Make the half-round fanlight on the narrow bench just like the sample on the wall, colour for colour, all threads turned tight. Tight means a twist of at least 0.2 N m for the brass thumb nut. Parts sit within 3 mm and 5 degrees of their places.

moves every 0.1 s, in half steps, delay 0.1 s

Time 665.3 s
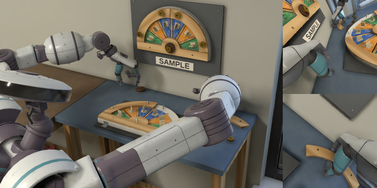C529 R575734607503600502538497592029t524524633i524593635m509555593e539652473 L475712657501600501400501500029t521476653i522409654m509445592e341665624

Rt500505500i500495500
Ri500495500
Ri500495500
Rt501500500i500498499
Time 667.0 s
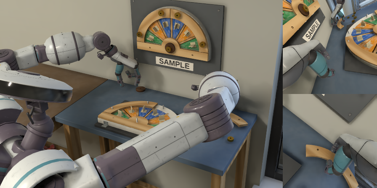C529 R573729607502600502541497591020t524530633i525586635m509555580e538648473 L475712657501600501400501500029t521476653i522409654m509445592e341665624

R397456484498540500500e485438487
R395470482498544500500e490466495
R389476484498548500500e481464507
R385476484498550500500e481476519
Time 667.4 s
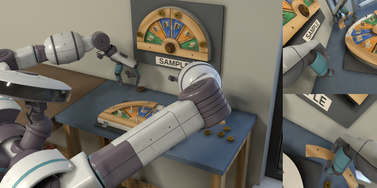C529 R553721603503600502566497575020t524530633i525585635m509555578e535635470 L475712657501600501400501500029t521476653i522409654m509445592e341665624

R383472483498548500500e488502525
R389478482496546500500e492522533
R407488485496540500500e489524537
R425498488496532500500e483514541
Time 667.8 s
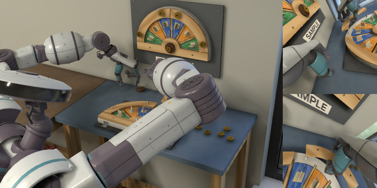C529 R530716600504600502587496549020t524530633i525585635m509555578e533634474 L475711657501600501400501500029t521476653i522409654m509445592e341665624

R450510492496520502500e486508531
R474516496498510502500
R492516497
hold
